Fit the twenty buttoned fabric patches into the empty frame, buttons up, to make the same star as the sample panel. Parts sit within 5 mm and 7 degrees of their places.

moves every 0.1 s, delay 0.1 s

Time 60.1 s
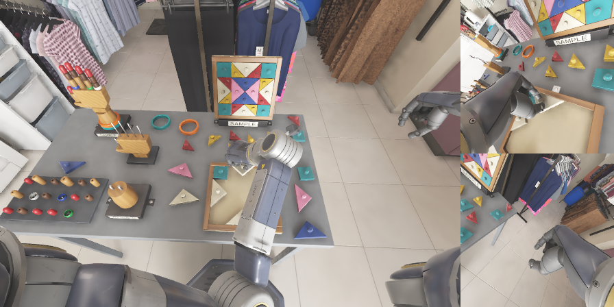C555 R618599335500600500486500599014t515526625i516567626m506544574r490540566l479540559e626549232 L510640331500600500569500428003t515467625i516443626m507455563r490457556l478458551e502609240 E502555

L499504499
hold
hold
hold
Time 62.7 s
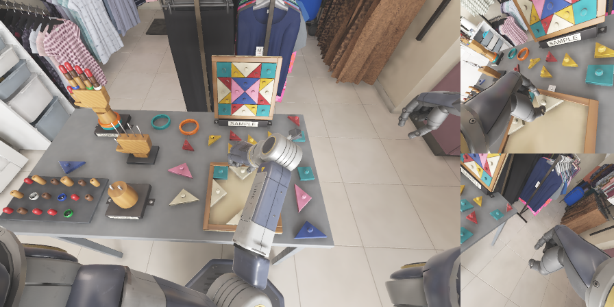C555 R618599335500600500486500599014t515526625i516567626m506544574r490540566l479540559e626549232 L513638332500600500556500417015t515474625i515432625m506456572r490459564l478460558e502609239 E502555

L525493499500529499500m500500502r500501501
L526497499500529499500r500501501
L527498499501529500500m500500501l501501501
L527499499501529500500e500500500
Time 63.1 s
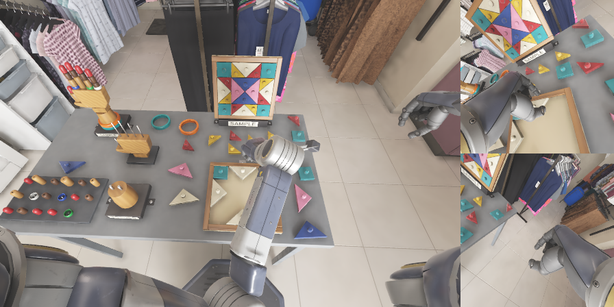C555 R618599336500600500486500599014t515526625i516567626m506544574r490540566l479540559e626549232 L526636332500600500515500401015t515474625i515432625m506456574r490460566l478461559e500611237 E502555

L527500499500528500500
L527500499500528499500
L526499499500529499500
L526499499500529500500
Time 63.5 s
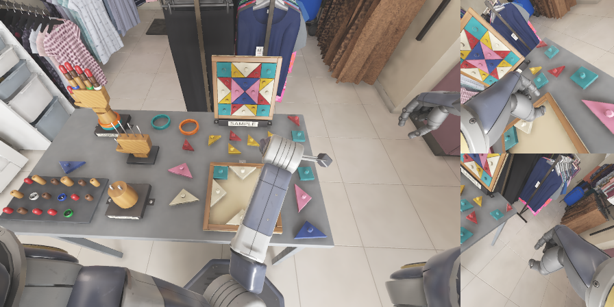C555 R618599336500600500486500599014t515526625i516567626m506544574r490540566l479540559e626549232 L538636332500600500471500404015t515474625i515432625m506456574r490460566l479461560e500611240 E502555

L527499499500529500500
L527500500500528499500
L526500499500528499500e507491516
L526500499500529500500e508489518
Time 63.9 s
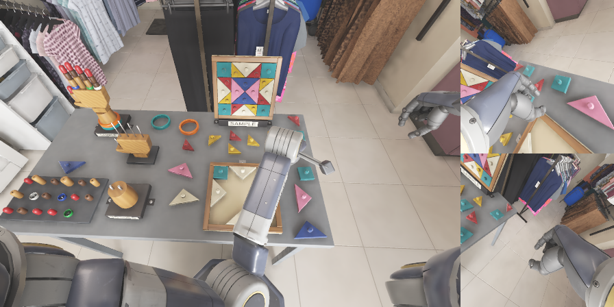C555 R618599335500600500486500599014t515526625i516567626m506544574r490540566l479540559e626549232 L550637331500600500433499426015t515474625i515432625m506456574r490460566l479461560e502609246 E502555

L527501499500529499500e507488522
L526504499500529499500e505488524
L524507499500528500500e504488525
L517511499500525500500e502490524
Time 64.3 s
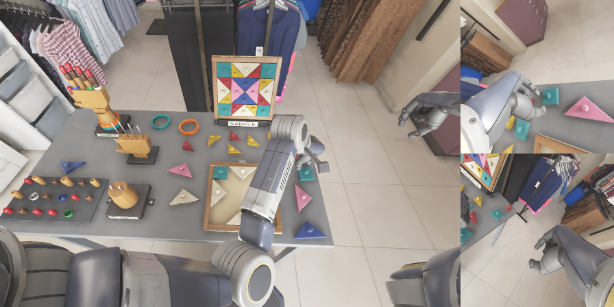C555 R618599335500600500486500599014t515526625i516567626m506544574r490540566l479540559e626549232 L562639331499600500408499461015t515474625i515432625m506456574r490460566l479461560e505603257 E502555

L511512499500520499500e500492519
L505508499501512499500
hold
hold
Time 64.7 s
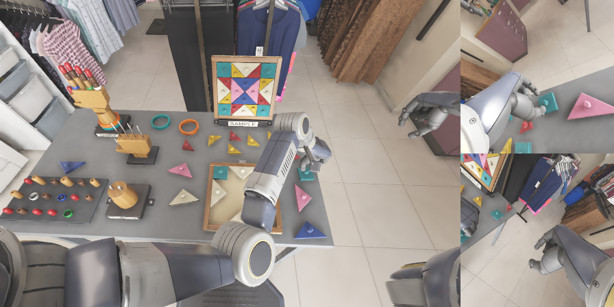C555 R618599335500600500486500599014t515526625i516567626m506544574r490540566l479540559e626549232 L566642331500600500402500481015t515474625i515432625m506456574r490460566l479461560e505601261 E502555

hold
hold
hold
L499505500
L499511500
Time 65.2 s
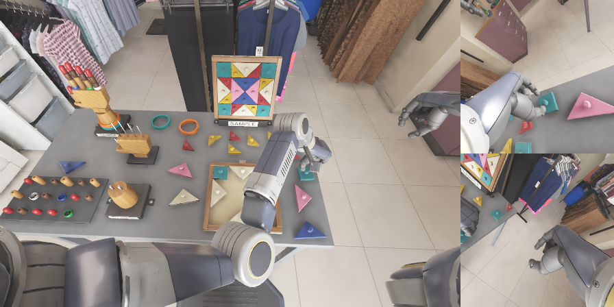C555 R618599335500600500486500599014t515526625i516567626m506544574r490540566l479540559e626549232 L566643331500600500402500480015t515474625i515432625m506456574r490460566l479461560e504602262 E502555

L499512499
L499510499t500495500i500504500
L499507499t500494500i500505500
Lt500494500i500505500
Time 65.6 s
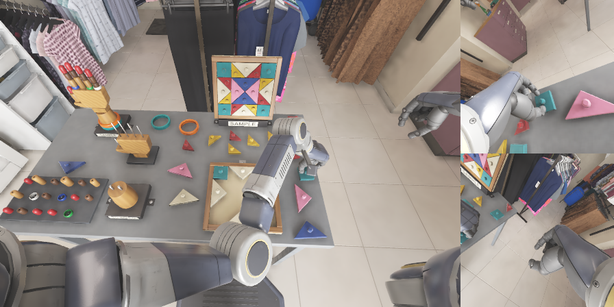C555 R618599335500600500486500599014t515526625i516567626m506544574r490540566l479540559e626549232 L566648331500600500402500480012t515472625i515434625m506456574r490460566l479461560e503603262 E502555

Lt500494500i500505500
Lt500494500i500505500
Lt500499500i500505500
Li501506500
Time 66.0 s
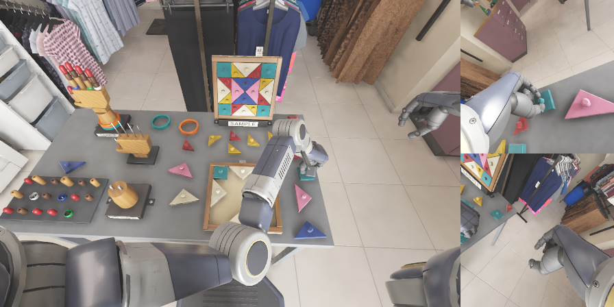C555 R618599335500600500486500599014t515526625i516567626m506544574r490540566l479540559e626549232 L566648332500600500402500480004t515467625i515440626m506456574r490460566l479461560e503603262 E502555

Lt500495499i500503499
Lt501490497i501506498m500500499r500500499l500500499
L498499499t502485495i502509496m500500497r500500497l500500497
L499492499t502485495i502511496l501500497
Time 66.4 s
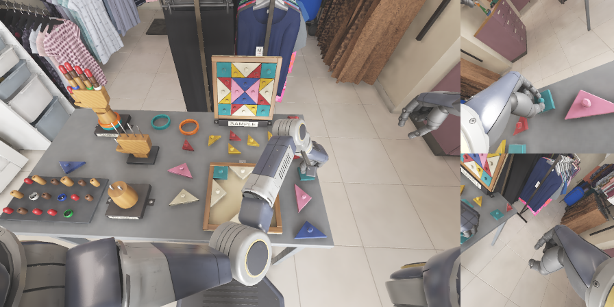C555 R618599335500600500486500599014t515526625i516567626m506544574r490540566l479540559e626549232 L565648332500600500402500480002t515465624i516441626m506456573r490460565l479461559e503603262 E502555

L499483498t501487496m500500497r500500497
L495475495i502512496m500500497r500500497l501499497
L490473490500501500500m500500497
L480480479m500500497r500500497
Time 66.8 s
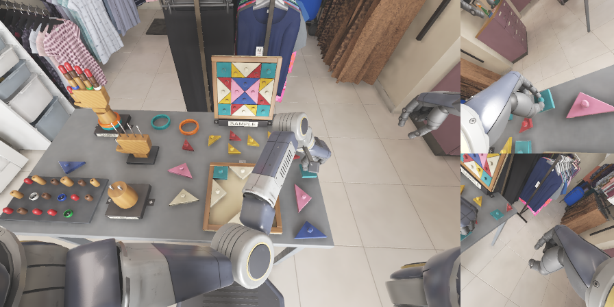C555 R618599335500600500486500599014t515526625i516567626m506544574r490540566l479540559e626549232 L563639329500600500402500481001t515465624i516441626m506456569r491460561l479460555e504602260 E502555

L470488469499502500500m500500497r500500497l500500498e494516473
L465494465499503500500e490519471
L465498465m500500497r499499497l500500498
L465501465500502501500
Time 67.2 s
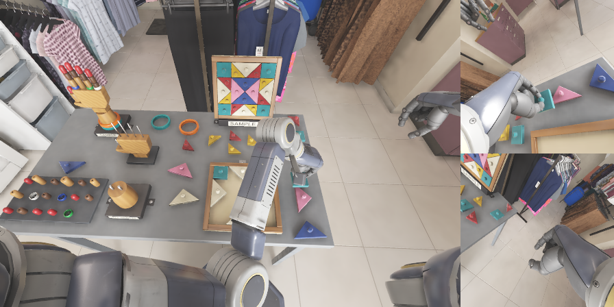C555 R618599335500600500486500599014t515526625i516567626m506544574r490540566l479540559e626549232 L550635316500600500401500483001t515465624i516441626m507456566r491460558l479460553e499611247 E502555

L464501464499503501500m500500497l500499499
L464500464499503500500
L465501465499502500500e473518477
L469505468499502500500t502488497m500499499r500499499l500499499e472517480
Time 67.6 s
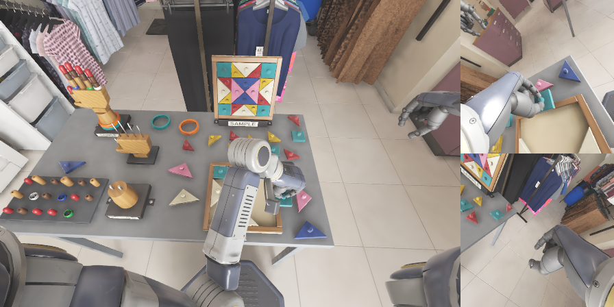C555 R618599336500600500486500599014t515526625i516567626m506544574r490540566l479540559e626549232 L535636300500600500401501487001t515465624i516441626m507456563r490459557l479459552e488621237 E502555

L475509474e465518488
L485514486500501501500e466516498
L494515495r500498499e475511504
L498510499e488506503
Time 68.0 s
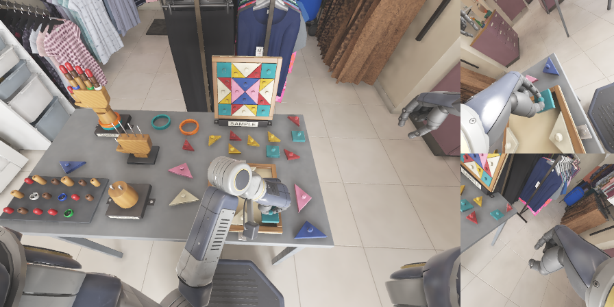C555 R618599336500600500486500599014t515526625i516567626m506544574r490540566l479540559e626549232 L528641293500600500401500489002t515464625i516441626m507455563r490458556l478458551e474628234 E502555

L499503500499500500500
L500500499
hold
hold
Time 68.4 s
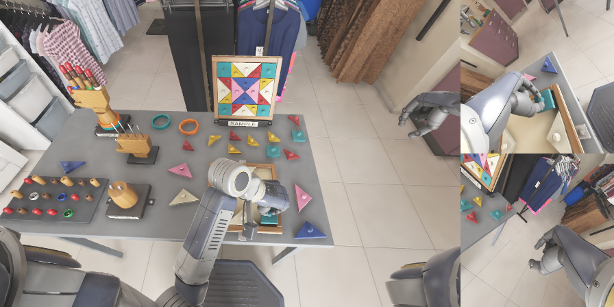C555 R618599336500600500486500599014t515526625i516567626m506544574r490540566l479540559e626549232 L528642294500600499401500489002t515464625i516441626m507455563r490457556l478458551e473628235 E502555

hold
L499500499
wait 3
L498500499501501500500
L496501499e493503503
L497504499e489504505
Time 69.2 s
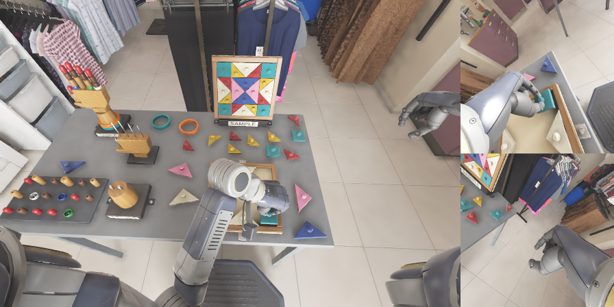C555 R618599336500600500486500599014t515526625i516567626m506544574r490540566l479540559e626549232 L527642293500600500401500490002t515464625i516441626m507455563r490457556l478458551e471629235 E502555

L498508499e489504504
L500508499e490503502
L501506498e491502502
L501503497e493502502
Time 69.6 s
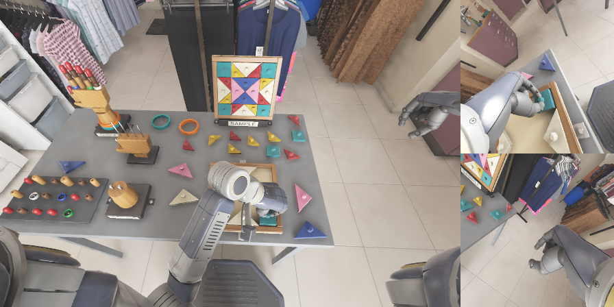C555 R618599336500600500486500599014t515526625i516567626m506544574r490540566l479540559e626549232 L528646293499600500401499490002t515464625i516441626m507455563r490457556l478458551e467630236 E502555

L500501497t501491497i501510497e495502502
Lt500497499i500503499e497501502
L499500498t500501500i500499500
Lt500502500i500498500
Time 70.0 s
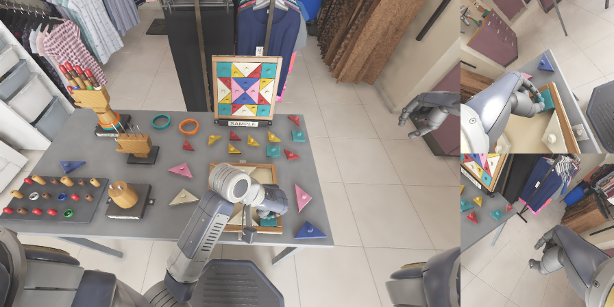C555 R618599336500600500486500599014t515526625i516567626m506544574r490540566l479540559e626549232 L528646293500600500401500489003t515466625i516440626m507455563r490457556l478458551e465631237 E502555

Lt500503500i500497500
Lt501504500i500496500
Lt500506500i499493500m500501505r500502504l500500503
Lt500504500i499493500m500501504l500501503
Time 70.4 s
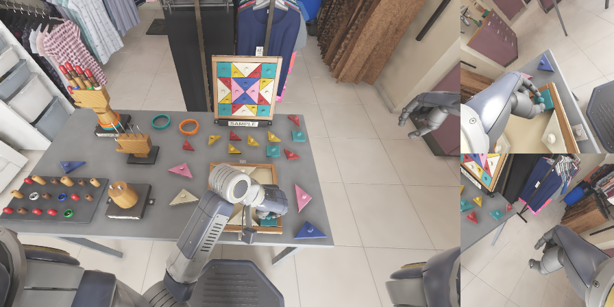C555 R618599336500600500486500599014t515526625i516567626m506544574r490540566l479540559e626549232 L528646292500600500401500490010t515470625i516436626m507455563r490457556l478459551e464631237 E502555

Lm500502508r500502507l501502506
L500499500t500502499i499495499m500500504r500500504l500501504
L499490500m500499504r500500502l500500503
L498481501500498500500i499500500m500499503r500500502l500500502
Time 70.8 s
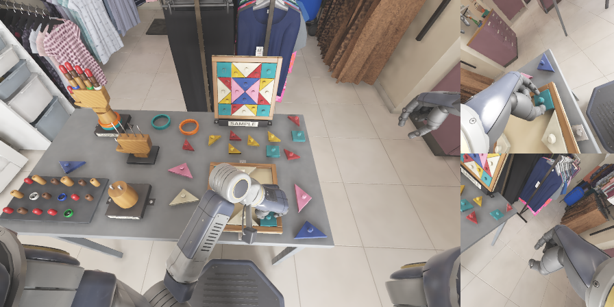C555 R618599336500600500486500599014t515526625i516567626m506544574r490540566l479540559e626549232 L528644293500600500401500490015t515473624i515429625m507456570r490459562l478460557e466631237 E502555

L492479511500493500500t500501500i500503500
L485482523500487500500i500504501r500500502
L480488532500483499500m499500502r500500502l501500501
L477494537500481500500e515494508
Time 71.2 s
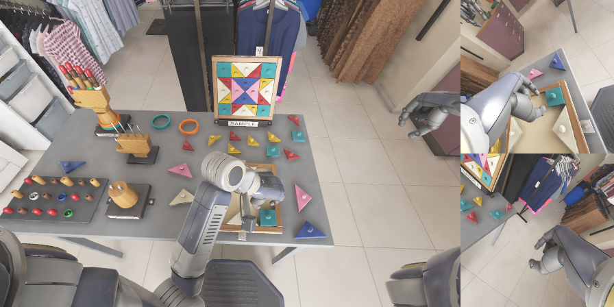C555 R618599336500600500486500599014t515526625i516567626m506544574r490540566l479540559e626549232 L522637302500600500404500472015t515474624i515432626m507456573r490459565l478460558e472629240 E502555

L476498538500481500500e516494509
L477499538500482500500m500500501r500501501l500501501e514494511
L477500538500482500500e513494513
L476500538501481500500e513493514
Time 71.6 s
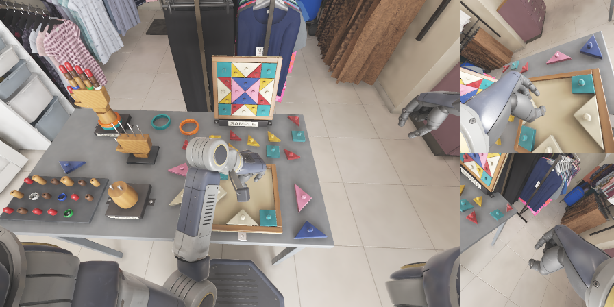C555 R618599336500600500486500599014t515526625i516567626m506544574r490540566l479540559e626549232 L512637319500600499416500446015t515474624i515432626m506456574r490460566l479461560e479626245 E502555

L476500538501481500500
L477499538501481500500
L477499538500482501500
L476499538500482501500
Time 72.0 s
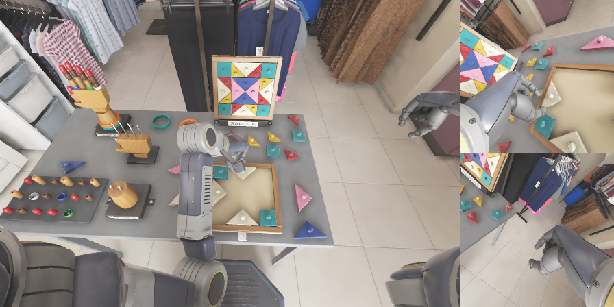C555 R618599335500600500486500599014t515526625i516567626m506544574r490540566l479540559e626549232 L502637337500600499434499424015t515474624i515433626m506456574r490460566l479461560e485622253 E502555

L476499538501481500500
L477500538501481500500e511487521
L477500538501482500500e511485523
L477500538501482500500
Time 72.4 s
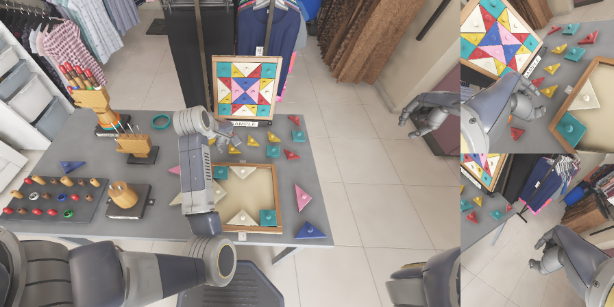C555 R618599335500600500486500599014t515526625i516567626m506544574r490540566l479540559e626549232 L492637354500600499458499409015t515474624i515433626m506456574r490460566l479461560e489616263 E502555

L477503538501481500500
L478507536501482500500
L484512525501485500500
L491514514501489501500
